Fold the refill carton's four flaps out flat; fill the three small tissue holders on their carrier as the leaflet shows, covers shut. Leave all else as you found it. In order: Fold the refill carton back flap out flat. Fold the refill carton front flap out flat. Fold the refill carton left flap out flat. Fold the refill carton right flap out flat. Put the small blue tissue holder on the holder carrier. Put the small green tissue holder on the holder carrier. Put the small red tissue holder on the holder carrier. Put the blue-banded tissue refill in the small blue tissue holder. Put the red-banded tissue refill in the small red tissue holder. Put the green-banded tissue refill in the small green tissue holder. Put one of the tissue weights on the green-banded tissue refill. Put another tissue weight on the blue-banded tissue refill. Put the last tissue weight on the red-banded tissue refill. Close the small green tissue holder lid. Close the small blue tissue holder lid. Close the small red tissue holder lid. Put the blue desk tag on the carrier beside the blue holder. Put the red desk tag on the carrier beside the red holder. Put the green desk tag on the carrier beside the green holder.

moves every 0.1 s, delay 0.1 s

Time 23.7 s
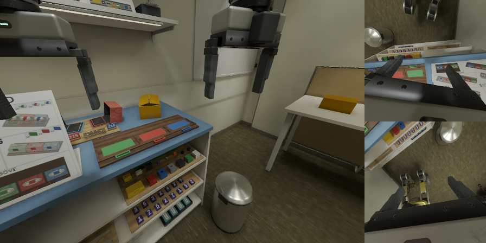C527 R526517316500600500594500533110e588484285 L445520301500600500406500467110e408479241 E480527

hold
R500498500 L500498500
R500493500e500493500 L500493500e500493500
R500485500e500484500 L500485500e500484500
R500479500e500479500 L500479500e500479500
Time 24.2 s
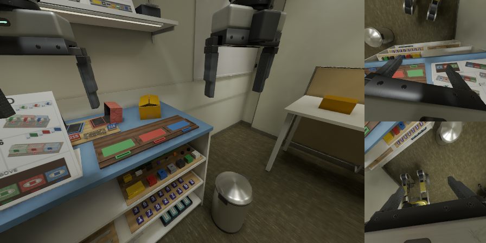C527 R526516316500600500594500533110e588484285 L445520301500600500406500467110e408479241 E480527

R500475500e499478500 L500475500e501478500
R500475500e499478500 L500475500e501479500
R500477500e499479500 L500476500e501479500
R500479500e500480500 L500479500e500480500
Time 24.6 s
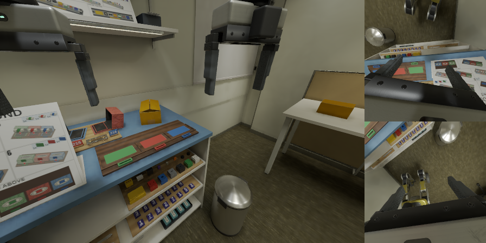C527 R526515316500600500594500533110e587484285 L445518302500600500406500467110e409479241 E480527

R500480500e500480500 L500481500e500480500
R500481500e500480500 L500482500e499480500
R500481500e500480500 L500480500e500480500
R500481500e500480500 L500480500e500480500
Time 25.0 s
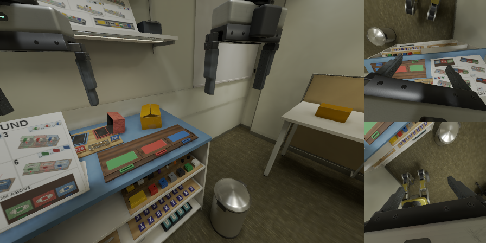C527 R526515316500600500594500533110e587484285 L445519302500600500406500467110e409479241 E480527

R500480500e500480500 L500480500e500480500
R500481500e501480500 L500482500e499480500
R500486500e502481500 L500486500e498480500
R500493500e502489500 L500493500e498488500
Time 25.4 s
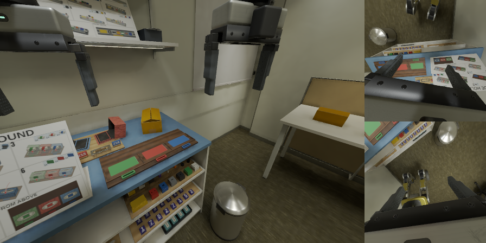C527 R526516316500600500594500533110e588484285 L445520302500600500406500467110e408479241 E480527

hold
hold
hold
hold
hold
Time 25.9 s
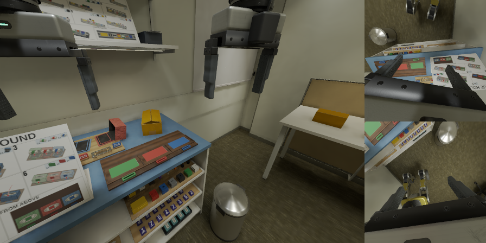C527 R526517316500600500594500533110e588484285 L445520302500600500406500467110e408479241 E480527

B500500495
R500500500 B500500484
B500500469
R501500500 B500500455
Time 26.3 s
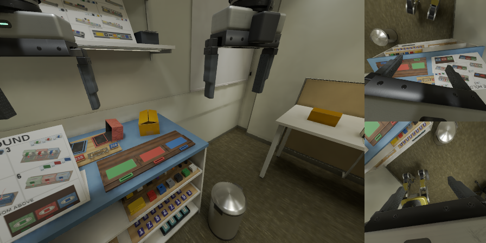C527 R526517316500600500594500533110e588484285 L445520302500600500406500467110e408479241 E480527

R502500500 L501500501 B500500444
B500500436
L501500500 B500500430
B500500428
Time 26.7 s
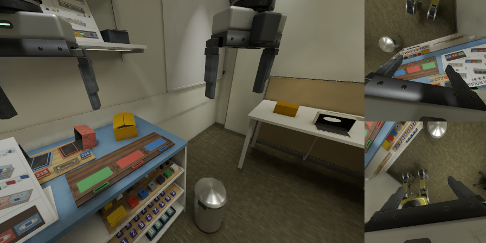C527 R527517316500600500594500533110e588484285 L446520302500600500406500467110e408479241 E480527

B500500428
B500500432
B500500439
B500500449
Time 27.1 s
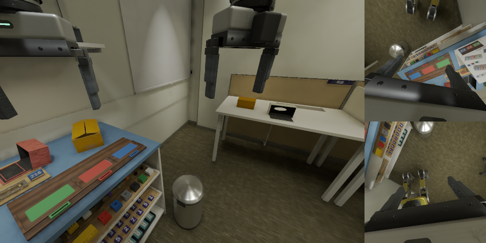C527 R527517316500600500594500533110e588484285 L446520302500600500406500467110e408479241 E480527

B500500461
B500500475
R499500500 B500500489
R498500500 L499500499 B505500497
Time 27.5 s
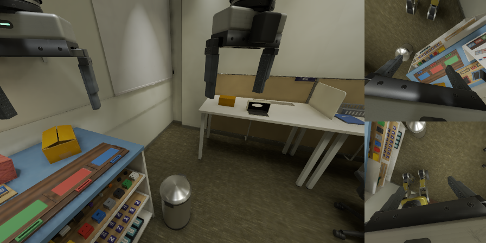C527 R527517316500600500594500533110e588484285 L446520302500600500406500467110e408479241 E480527

B515500497
B528500492
L499501503 B539500488
B548499486
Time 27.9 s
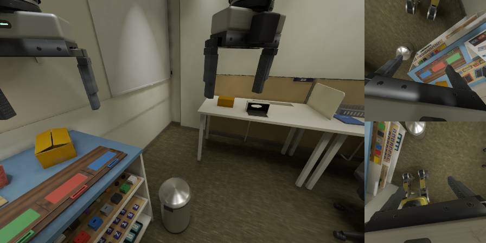C527 R526517316500600500594500533110e588484286 L445520301500600500406500467110e408479241 E480527

B555499484
B560499483
B564499482
B565499481
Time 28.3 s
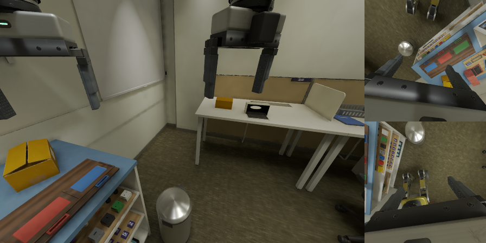C527 R526517316500600500594500533110e588484285 L445520301500600500406500467110e408479241 E480527

B564499481
B561499482
B555499484
B548499486
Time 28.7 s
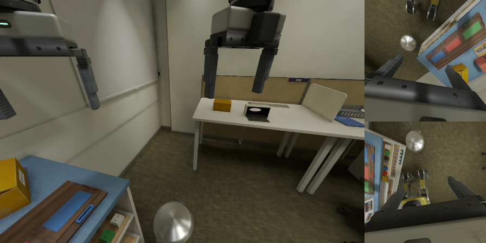C527 R526517316500600500594500533110e588484285 L445520301500600500406500467110e408479241 E480527

B539499489
B529500491
B517500495
hold
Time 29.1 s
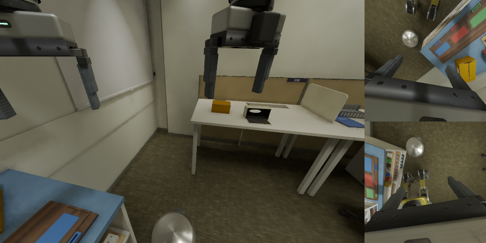C527 R526517316500600500594500533110e588484285 L445520301500600500406500467110e408479241 E480527

hold
hold
hold
hold
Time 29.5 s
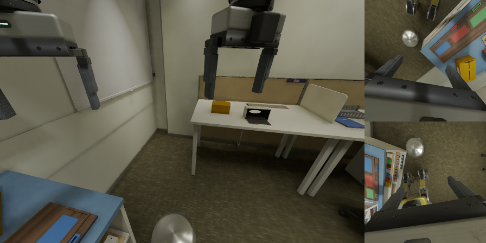C527 R526517316500600500594500533110e588484285 L445520301500600500406500467110e408479241 E480527

hold
L497502499
L483515497504497502500
L468528494508494504500
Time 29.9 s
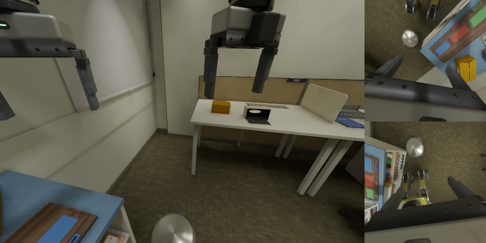C527 R526517316500600500594500533110e588484285 L442523301499600502406500465110e405480239 E480527

L461533491509492504500e470511471
L461533491509492504500e468518473
L461534492509493504500e467525476
L460534492509493505500e467531477
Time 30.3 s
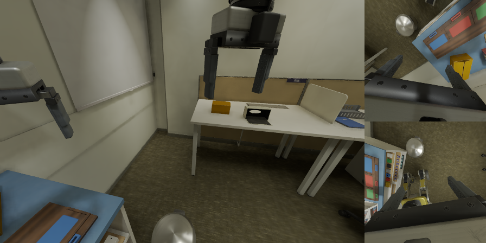C527 R526517316500600500594500533110e588484285 L425538298492598516411500455110e391488228 E480527

L460533491509493505500e470533478
L461533491509492505477e474533476
L460534491509492506500e476537477
L460533492508493507460
